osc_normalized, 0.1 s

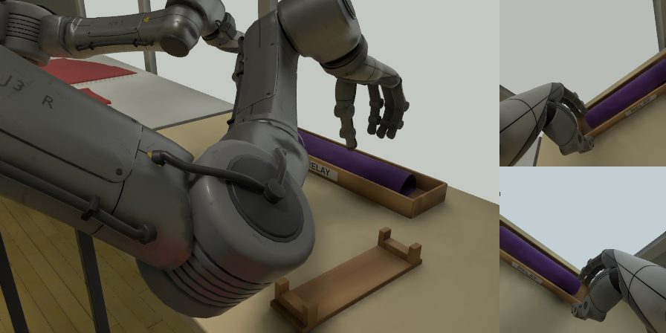R 764 -160 134, 11 1 -99, 99 1 11, 46, tips 13 20 134, 25 82 136, 7 82 135, -12 82 132. L 761 104 134, 11 0 -99, -99 -2 -11, 46, tips 13 -20 134, 25 -81 136, 7 -82 135, -11 -82 131. Base. Camera 216 -598 390, 54 73 -42, 80 -60 -2

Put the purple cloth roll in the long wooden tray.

[-0.037, -0.019, 0.016, -0.003, 0.010, -0.006, 0.12, 0.000, 0.000, 0.000, 0.000, 0.000, 0.000, 0.000, 0.000, 0.000, 0.000, 0.000, 0.000, -0.038, 0.018, 0.020, -0.006, 0.011, 0.001, 0.12, 0.000, 0.000, 0.000, 0.000, 0.000, 0.000, 0.000, 0.000, 0.000, 0.000, 0.000, 0.000, 0.000, 0.000, 0.000]
